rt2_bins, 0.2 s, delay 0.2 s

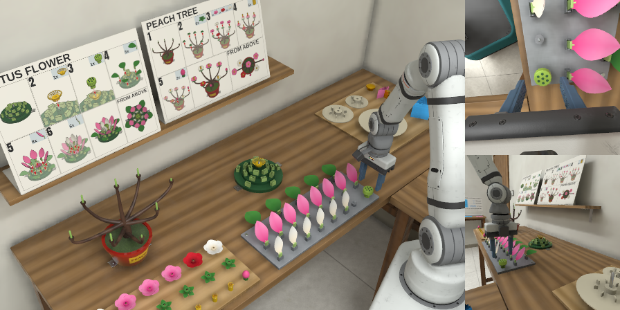R 333 -312 63, 0 1 -100, 95 -32 0, 54. Camera 59 990 1188, 40 -67 -63, -86 -52 1

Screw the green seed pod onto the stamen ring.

0 128 128 124 127 129 128 130
